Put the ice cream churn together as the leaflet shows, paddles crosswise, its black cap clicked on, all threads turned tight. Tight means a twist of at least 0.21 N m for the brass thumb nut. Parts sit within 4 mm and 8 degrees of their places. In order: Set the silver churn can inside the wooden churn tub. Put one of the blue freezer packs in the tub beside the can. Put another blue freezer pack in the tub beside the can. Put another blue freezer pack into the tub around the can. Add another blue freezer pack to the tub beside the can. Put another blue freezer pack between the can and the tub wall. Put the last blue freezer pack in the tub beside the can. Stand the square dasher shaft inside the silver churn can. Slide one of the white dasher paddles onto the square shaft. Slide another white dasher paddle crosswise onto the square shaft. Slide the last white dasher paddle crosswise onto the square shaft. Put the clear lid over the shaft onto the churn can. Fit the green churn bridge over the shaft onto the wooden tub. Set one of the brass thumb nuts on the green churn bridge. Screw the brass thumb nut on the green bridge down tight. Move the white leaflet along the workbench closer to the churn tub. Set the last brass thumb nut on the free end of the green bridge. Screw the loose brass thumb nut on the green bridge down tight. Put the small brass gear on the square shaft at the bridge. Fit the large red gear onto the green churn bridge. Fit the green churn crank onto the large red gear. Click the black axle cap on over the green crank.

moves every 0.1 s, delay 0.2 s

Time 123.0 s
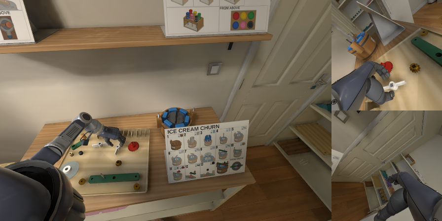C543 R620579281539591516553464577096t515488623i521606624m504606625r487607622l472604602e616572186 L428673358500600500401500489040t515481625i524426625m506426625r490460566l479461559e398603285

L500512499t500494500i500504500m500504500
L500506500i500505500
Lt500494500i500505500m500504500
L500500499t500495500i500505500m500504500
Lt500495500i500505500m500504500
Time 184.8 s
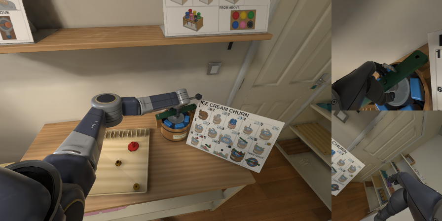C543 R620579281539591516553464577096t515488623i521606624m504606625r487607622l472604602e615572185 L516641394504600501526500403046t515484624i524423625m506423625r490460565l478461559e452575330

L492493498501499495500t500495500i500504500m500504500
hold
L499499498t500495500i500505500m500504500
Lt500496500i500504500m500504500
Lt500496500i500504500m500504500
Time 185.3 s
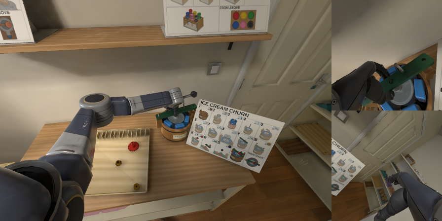C543 R620579281539591516553464577096t515488623i521606624m504606625r487607622l472604602e616572185 L514638393513599503527500404038t515480624i524426625m506426625r490460566l478461559e444575330

L498499499t500496500i500499500m500504500
Lt500495499i500502500m500502500
Lt501482495i499509498m500508497r500500498l501500498
Lt503471490i498515496m500514494r500500497
Lt503468488i498516496m500516494l501500497
Lt503467488i498517495m499517494r500500497
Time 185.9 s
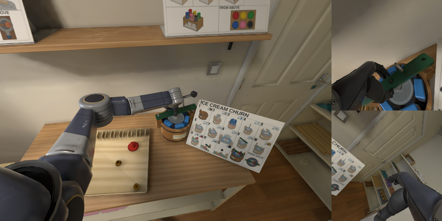C543 R620579281539591516553464577096t515488623i521606624m504606625r487607622l472604602e615572185 L513638393512599503526500404031t515475624i524429625m506429625r490460564l479461558e444575330

Lt503468488r500500497l500500498
Ll500500498
Lr500500497l500499498
hold
L498499500r500499497l500499498
hold
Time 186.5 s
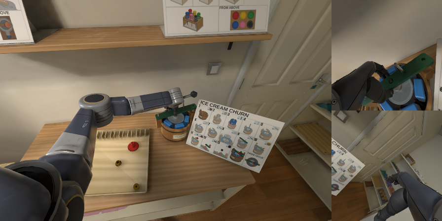C543 R620579281539591516553464577096t515488623i521606624m504606625r487607622l472604602e615572185 L513638393512599503526500404030t515475624i523430625m505430625r491460559l479460554e444575330

hold
Lr499499499l500499499
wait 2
L498498499r500498499l500500499
L498497500499500503500
L499495500499500505500
L500493499499500505500
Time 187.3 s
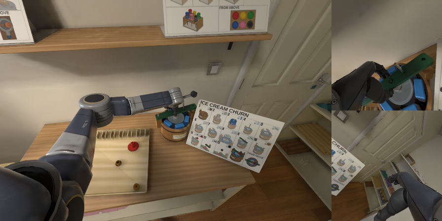C543 R620579281539591516553464577096t515488623i521606624m504606625r487607622l472604602e615572185 L513638393512599503526500404030t515475624i523430625m505430625r490458556l478458551e444575330

L500492499499500505500
L500492499499500505500
L500492498499500504500
hold
L499498498500501501500
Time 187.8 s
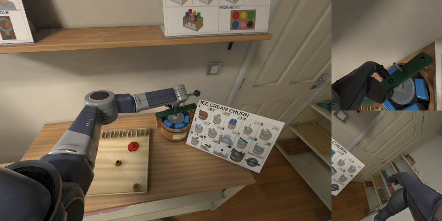C543 R620579281539591516553464577096t515488623i521606624m504606625r487607622l472604602e615572185 L513636393503600501526500404030t515475624i523430625m505430625r490457556l478459551e449572331

L499500498
L499501499
L499502499500500501500
L499502499
hold
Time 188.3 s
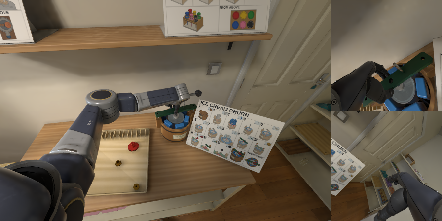C543 R620579281539591516553464577096t515488623i521606624m504606625r487607622l472604602e615572185 L514635393500600500526500403030t515475624i523430625m505430625r490457556l478459551e450572331

hold
Lt502468488m500517493
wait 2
L499498498
L499498498500501500500
L499499498
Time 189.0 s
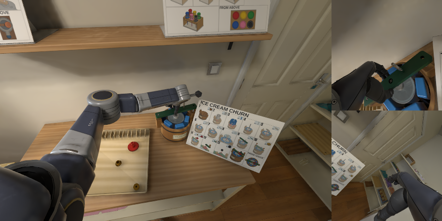C543 R620579281539591516553464577096t515488623i521606624m504606625r487607622l472604602e615572185 L514636393500600500526500403030t515475624i523430625m506430625r490457556l478459551e451572331

L499499498500501500500
hold
L499498498500501500500
L499499498
hold
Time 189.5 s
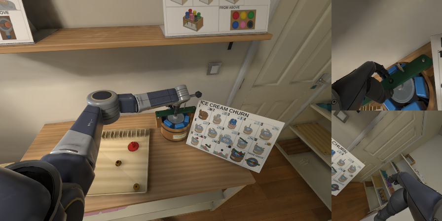C543 R620579281539591516553464577096t515488623i521606624m504606625r487607622l472604602e615572185 L514637393499600500524500403030t515475624i523430625m506430625r490457556l478459551e450573331

L499500498
hold
hold
hold
L499502499
L499505499
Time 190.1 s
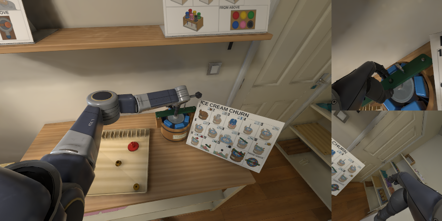C543 R620579281539591516553464577096t515488623i521606624m504606625r487607622l472604602e615572185 L514637392499600500524500403030t515475624i523430625m506430625r490457556l478459551e450573330

L499506499
L499506499e502499500
L499506499e502499500
L499506499t500475492i499512497m500513495e503502500
Lt500491498i500504499m500504499e501504499
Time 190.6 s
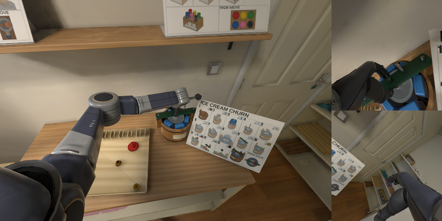C543 R620579281539591516553464577096t515488623i521606624m504606625r487607622l472604602e615572185 L514640392499600500524500403030t515475624i523430625m506430625r490457556l478459551e451574330

L499499499t500501500i500499500m500499500
Lt500502500i500498500m500498500
Lt500503500i500497500m500497500
Lt500504500i500496500m500496500
Lt500508500i500494500m500495500r500502504l500500503
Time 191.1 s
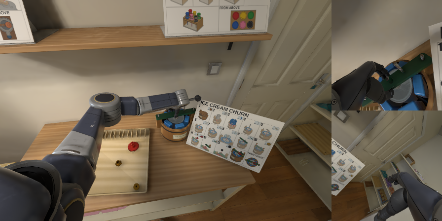C543 R620579281539591516553464577096t515488623i521606624m504606625r487607622l472604602e615572185 L514642393500600500524500403034t515477624i523428625m506428625r490457556l478459551e451575331

Lt500506500i500497500m500497500l500501503
Lt500503500r500502507l501502506
Lr500500504l501501503e501507499
Lr500500504l500500503e501517497
Ll500500502e500524494
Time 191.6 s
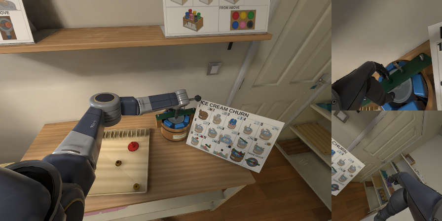C543 R620579281539591516553464577096t515488623i521606624m504606625r487607622l472604602e615572185 L514642393500600500524500403046t515484624i523422625m506423625r490459560l478460555e451575330

Lr500500502e501525493
Lr500500502e503525492
Ll500500501e505525491
Lr500501501e506523491
Le508521491
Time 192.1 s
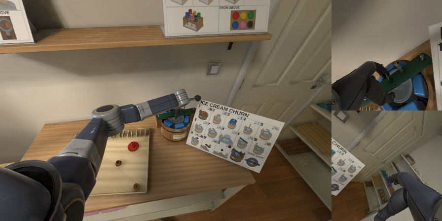C543 R620579281539591516553464577096t515488623i521606624m504606625r487607622l472604602e615572185 L514642393500600500524500403046t515484624i523423625m506423625r490459565l478460558e451587327

Le507517492
Ll501501501
hold
hold
L499491499
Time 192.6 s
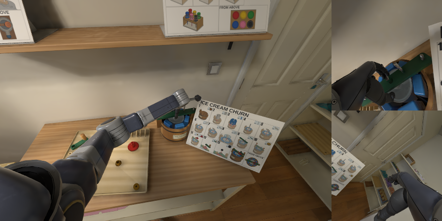C543 R620579281539591516553464577096t515488623i521606624m504606625r487607622l472604602e615572185 L514642393500600500524500403046t515484624i523423625m506423625r490460566l478461559e454596323

L498482498500501500500
L495474493500504500500
L490472485500507500500t500499500
L485483475500512500500t500494499i500502500m500503499r500500499l500500499
L480499467500516500500t500499500i500499500m501500500r500499500l500499500
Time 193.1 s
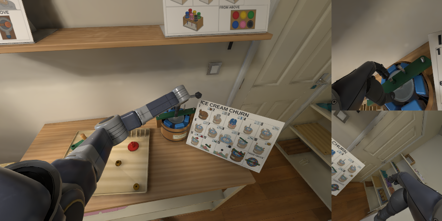C543 R620579281539591516553464577096t515488623i521606624m504606625r487607622l472604602e615572185 L513635391499600500521500402046t515484624i523423625m506423625r490460566l479461560e452594324

L478509464499518500500i500501500m501500500e460519480
L479512463499518500500e461518477
L479514463499518500500e464519472
L480515463499518500500m499500500r500501500l500501500e466519469
L480514463500518500500e467517466
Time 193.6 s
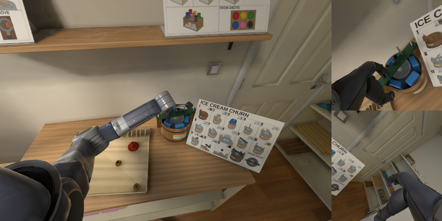C543 R620579281539591516553464577096t515488623i521606624m504606625r487607622l472604602e616572185 L504634375499600501492501400044t515483624i523423625m507424625r490459566l479460560e432603315

L479514463500518500500e468514464
L479514464499518500500
L479514464499518500500
L480514464499518500500
L480514464499518500500e472496461
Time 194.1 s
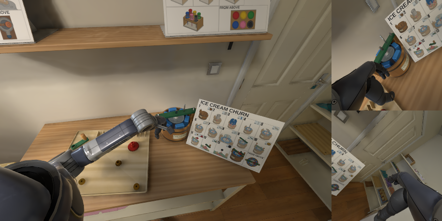C543 R620579281539591516553464577096t515488623i521606624m504606625r487607622l472604602e616572186 L493642355499600501458501409044t515483624i523424625m506424625r490460566l479461560e414612296

L479514464499518500500e470488463
L478514464499518500500e470484465
L479514464499518500500e472479468
L479514464499518500500e473474471
L479514464500518500500e474467476
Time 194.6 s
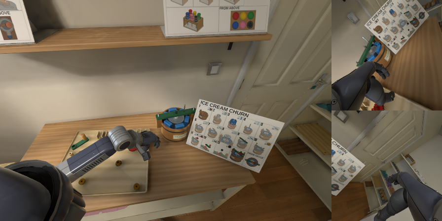C543 R620579281539591516553464577096t515488623i521606624m504606625r487607622l472604602e616572186 L482650335500600501430500429044t515483624i523424625m506424625r490460566l479461560e398609274

L479514464500518500500e472454488
L479515464499518500500e475449497
L479517464499518500500e481448506
L481522468500516500500e488460508
L484526474500513500500e495480505
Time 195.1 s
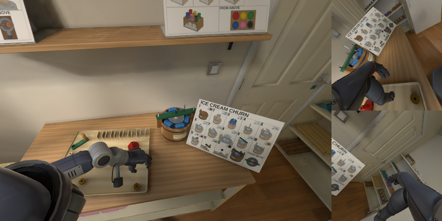C543 R620579281539591516553464577096t515488623i521606624m504606625r487607622l472604602e616572186 L471658315500600501410500457044t515483624i523424625m506424625r490460566l479461560e384589263

L491524485499508500500
L497519494
L500511498
hold
hold
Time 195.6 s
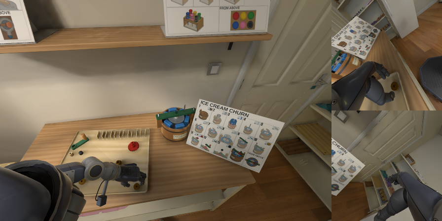C543 R620579281539591516553464577096t515488623i521606624m504606625r487607622l472604602e616572186 L464670304501600500403500475044t515483624i523424625m506424625r490460566l479461560e382580266

hold
hold
hold
L501500500
hold
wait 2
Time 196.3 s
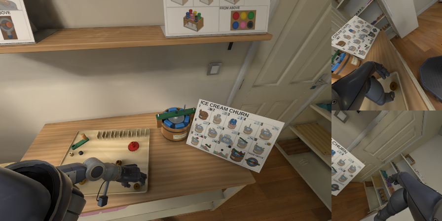C543 R620579281539591516553464577096t515488623i521606624m504606625r487607622l472604602e616572186 L465671304500600500403500475044t515483624i523424625m506424625r490460566l479461560e382580266

L500505500
L500511500
L500515500501500501500
L500517501
L500515500
L500512499t500496500i500504500m500504500
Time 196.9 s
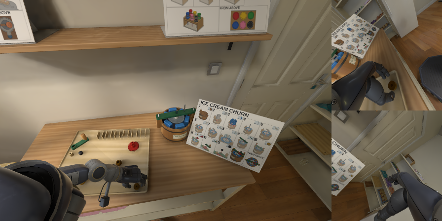C543 R620579281539591516553464577096t515488623i521606624m504606625r487607622l472604602e616572186 L465676304500600500403500475044t515483624i523424625m506424625r490460566l479461560e383584267

L500507499t500495500m500505500
Lt500495500i500504500
Lt500496500i500504500m500505500
Lt500496500i500504500m500505500
Lt500496500i500504500
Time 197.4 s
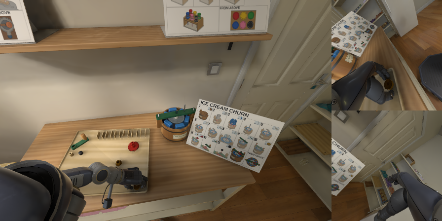C543 R620579281539591516553464577096t515488623i521606624m504606625r487607622l472604602e616572186 L465681304499600500403499475035t515479624i523428625m506428625r490460566l479461560e384587268

Lt500496500i500504500m500505500
Lt500495500i500504500m500504500
Lt500495500i500504500m500505500
Lt500498500i501500500m500501500
Lt500493498i500502499m500502499r500499499l500499499
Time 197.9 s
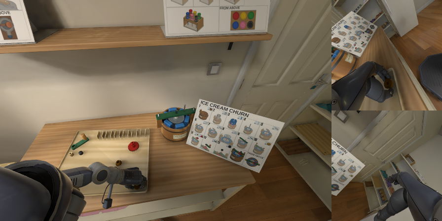C543 R620579281539591516553464577096t515488623i521606624m504606625r487607622l472604602e616572186 L465681305499600500403500475025t515474625i523434625m506435625r490460566l479461560e384587268

Lt501487496i499505498m500505497r500500497l501500497
Lt501485495i499507498m500507497l501500497
Lt501487496r500500497l501499497
Lt501487497m500507498r500500497l501500497
L499498499r500500497l500500498
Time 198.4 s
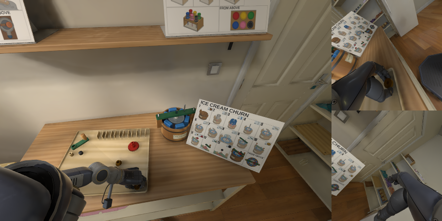C543 R620579281539591516553464577096t515488623i521606624m504606625r487607622l472604602e616572186 L465681305499600500403499475021t515471624i524434625m506435625r490460564l479461557e384587268

L499492499r500500497l500500498
L500484502
L503476512500496500500i499507498r500499497l500499498
L507472523500491500500
L510471533500488500500
